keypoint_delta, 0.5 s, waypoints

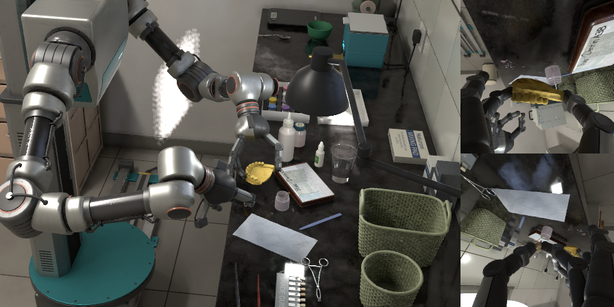R 67 890 1116, 64 66 39, -73 36 58, 5, tips 0 -11 144, 23 80 144, 0 12 147, -23 79 145. L 110 929 1299, 21 64 -74, 97 -21 9, 69, tips 0 46 145, 23 -78 145, 0 -42 147, -23 -78 145. Camera 1000, 2 56 83, 100 -4 0

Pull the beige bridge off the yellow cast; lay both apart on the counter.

R509560430488508505507483512t500511495i500499501m500480490r500499500 L507535503472524507502477486t500476496i500499500m500535491r500499500
